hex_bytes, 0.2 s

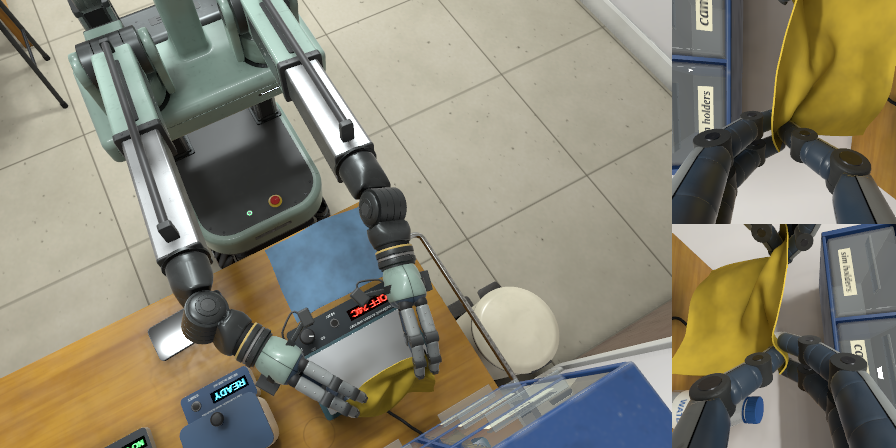R 18 709 20, 87 14 -46, 8 -99 -15, 0, tips 0 -7 146, 12 3 148, -12 1 147. L 125 710 71, 23 17 -96, -8 98 16, 0, tips 0 4 146, 12 -8 148, -12 -5 147. Camera 1720, -1 92 38, 100 1 0

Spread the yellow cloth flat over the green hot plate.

7EA782828834800827FFF8008008008008008008008008007FD87E8297DC8027ECFFF800800800800800800800800800
